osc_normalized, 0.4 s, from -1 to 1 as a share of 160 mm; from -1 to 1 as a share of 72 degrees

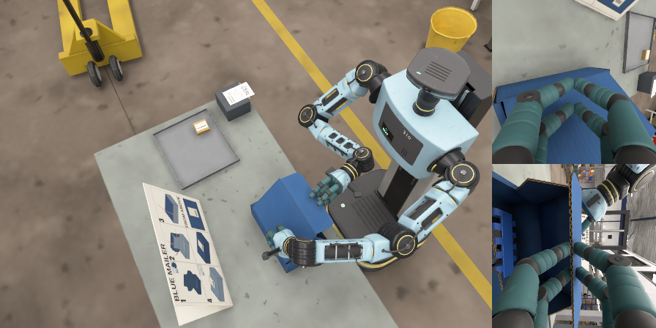R 465 52 197, 97 22 -5, 6 -1 100, 0, tips 19 -8 130, 19 6 130, -19 8 130, -19 -6 131. L 645 91 155, 12 -59 -80, -7 -81 58, 0, tips 18 6 130, 19 -7 131, -19 -6 131, -19 6 131. Base. Camera 865 522 1530, -17 -46 -87, -89 45 -7

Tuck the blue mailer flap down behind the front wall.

[0.000, 0.000, 0.000, 0.000, 0.000, 0.000, 1.00, 0.000, 0.000, 0.000, 0.000, 0.000, 0.000, 0.000, 0.000, 0.000, 0.000, 0.004, -0.009, -0.067, 0.001, -0.050, 0.000, 0.000, 0.000, 0.99, 0.000, 0.000, 0.000, 0.000, 0.000, 0.000, 0.000, 0.000, 0.000, 0.000, 0.000, 0.000, 0.000, 0.000, 0.000]
